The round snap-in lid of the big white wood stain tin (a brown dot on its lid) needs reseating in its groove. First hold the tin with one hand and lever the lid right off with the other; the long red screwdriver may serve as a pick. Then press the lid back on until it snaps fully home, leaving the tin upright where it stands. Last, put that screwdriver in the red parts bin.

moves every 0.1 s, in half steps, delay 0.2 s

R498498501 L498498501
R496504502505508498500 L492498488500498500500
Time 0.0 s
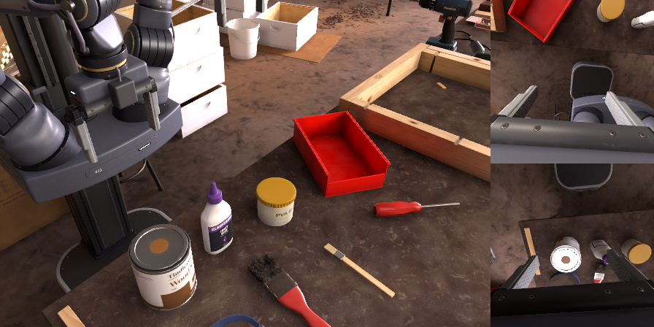C539 R449592379500600500569500573110e372528396 L497571466500600500431500427110e452524529

R494512501514520492500 L487498466500496500500
R488522497523536487500 L475500436500492500500
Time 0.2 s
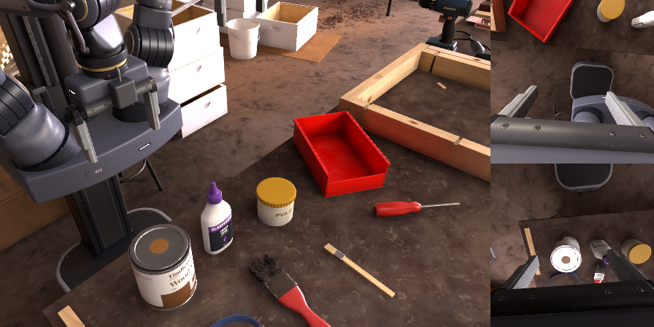C539 R449592379500600500569500573110e372528396 L497571465500600500431500427110e452524529

R485530496532548483500 L468500409500488500500
R485534496536554482500 L462500392500484500500
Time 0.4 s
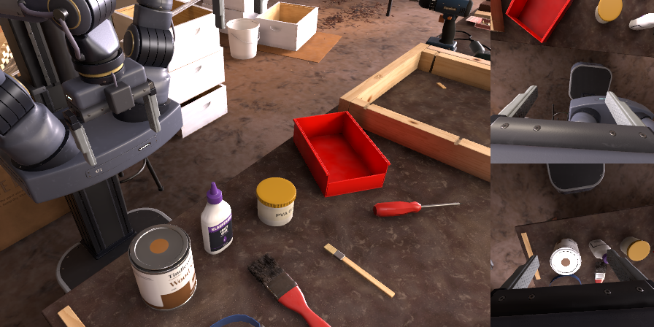C539 R448594379504600506575493566110e371529396 L496571461500600500433500426110e453524527

R487532495538556478500 L459498380499484498500
R487530495538556478500 L457506381499484498500
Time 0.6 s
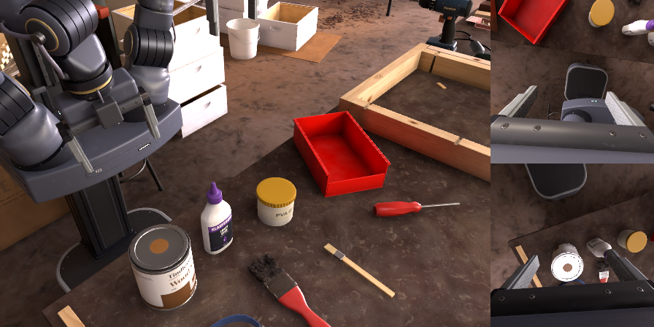C539 R447597379511598516585482550110e368528395 L492571451500600500436500423110e456523522

R486532493537558479500 L457516381498484501500
R488530492537556479500 L459530387498484501500
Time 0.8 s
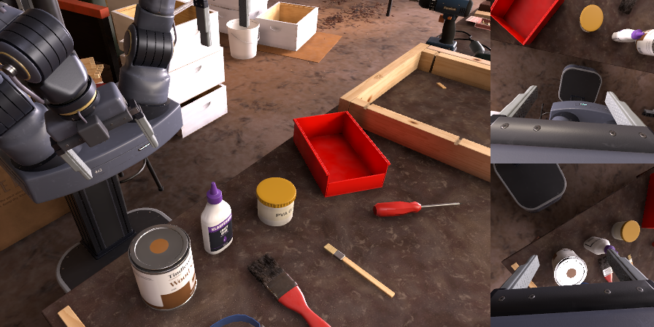C539 R446601378523594526591469529110e364528395 L488571439500600501441501419110e460524513

R488530492537556479500 L461542390498484501500
R487530491537556481500 L462552392499484498500
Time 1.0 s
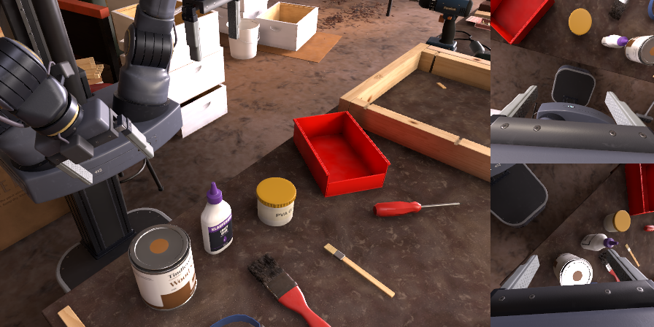C539 R445603377533589531592463511110e360528396 L485573429500600501445501417110e462524504

R487530491537556481500 L464558391499484498500
R488528488537556479500 L464560398498486501500
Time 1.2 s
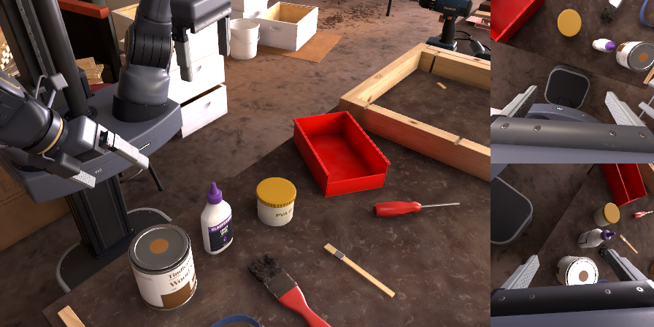C539 R443607376549580535587455481110e356528396 L480578415500600500451500413110e464526494

R488528488537556479500 L464564398498486501500
R487528486537556481500 L466564401497486499500
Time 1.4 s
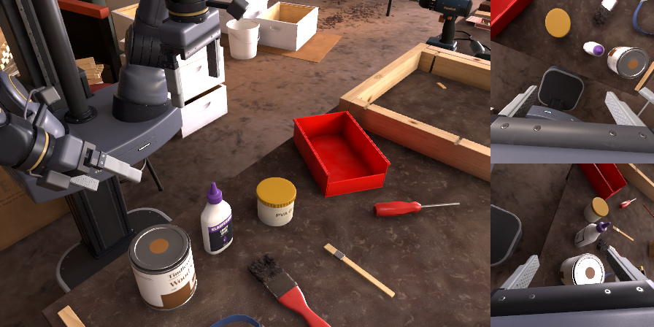C539 R442611375561572534578453459110e354528396 L476585404500600501456501410110e464529483

R488528483537556481500 L468568400497486499500
R485530482538558478500 L467570399498486501500
